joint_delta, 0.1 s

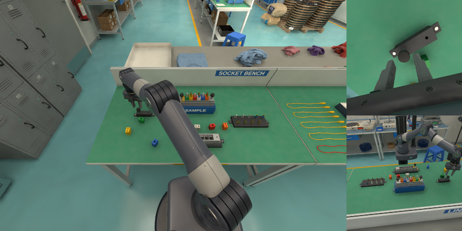R joints -36 68 34 0 78 51, 583 384 93, 0 0 -100, -26 -97 0, 36. Torso joints 494. Base. Head 0 52. Camera 17 155 713, 62 0 -78, 0 -100 0

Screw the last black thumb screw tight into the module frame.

R500513507500481496500 B500500500
